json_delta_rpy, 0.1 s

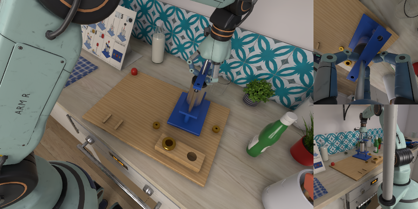R 530 -181 226, 0 3 -100, 22 -97 -3, 30, tips 0 -25 134, 18 13 131, -18 13 131. Base. Camera 72 -299 590, 54 36 -77, 60 -80 5

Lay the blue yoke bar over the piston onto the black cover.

{"arm": {"position": {"x": 0.1, "y": 0.0, "z": -2.4}, "grip": 0.11}}
